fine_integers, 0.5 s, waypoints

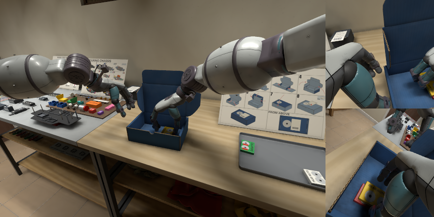R 654 -29 899, -1 1 -100, -7 100 1, 65, tips 21 15 153, 30 100 155, 6 100 155. L 626 149 979, 5 -38 -92, -98 -19 3, 64, tips 21 -16 153, 30 -101 155, 6 -101 155. Base. Camera 116 -264 1279, 82 38 -43, 40 -92 -4
65396,-2852,89900,1152,-31324,-84,6474,2103,1506,15327,3029,10031,15502,588,10008,15491,62596,14919,97914,21958,-17994,4117,6429,2141,-1592,15336,2953,-10055,15487,600,-10066,15469,0,0,0

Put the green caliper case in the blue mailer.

64133,-9952,96900,1146,-31275,-53,7121,2099,1255,15327,2983,10434,15502,585,10340,15489,62497,14833,98041,21964,-17999,4119,6488,2128,-1636,15338,2955,-10141,15487,598,-10045,15464,5,-8,1
